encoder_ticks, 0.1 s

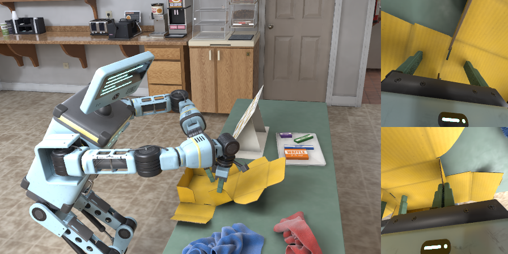R joints 127 5 -91 38 -82 100 -145, 654 -113 87, -17 1 -99, -4 -100 0, 3. L joints 128 29 -104 99 -108 72 -103, 591 122 17, 34 2 -94, 5 -100 0, 100. Torso joints 308. Base. Camera 837 -1436 952, -20 89 -40, 98 19 -5
3488,2109,1016,2475,1114,3187,398,3,3503,2379,863,3169,823,2868,875,100,308,0,0,2048

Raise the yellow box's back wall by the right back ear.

3488,2126,1016,2517,1109,3172,423,0,3491,2378,854,3170,806,2858,889,100,307,0,0,2048
